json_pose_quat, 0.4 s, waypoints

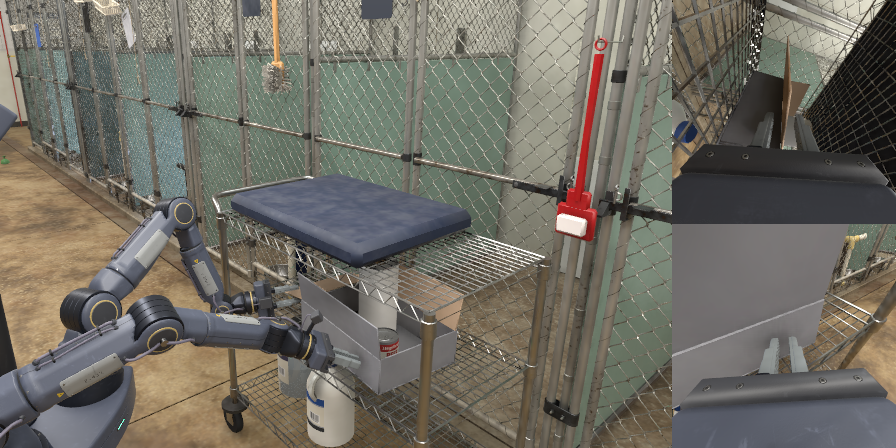R 700 253 614, 88 23 -42, 25 -97 0, 14. L 502 559 641, 94 33 8, -13 16 98, 30. Camera 758 -886 1371, -9 94 -33, 100 9 0
{"right": {"position": [0.700, 0.253, 0.614], "rotation": [0.067, -0.837, -0.108, -0.533], "gripper": 0.014}, "left": {"position": [0.502, 0.559, 0.641], "rotation": [0.480, 0.338, 0.590, 0.555], "gripper": 0.030}}

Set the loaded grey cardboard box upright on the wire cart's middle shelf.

{"right": {"position": [0.713, 0.263, 0.614], "rotation": [0.070, -0.832, -0.109, -0.539]}, "left": {"position": [0.500, 0.556, 0.641], "rotation": [0.466, 0.323, 0.598, 0.566]}}
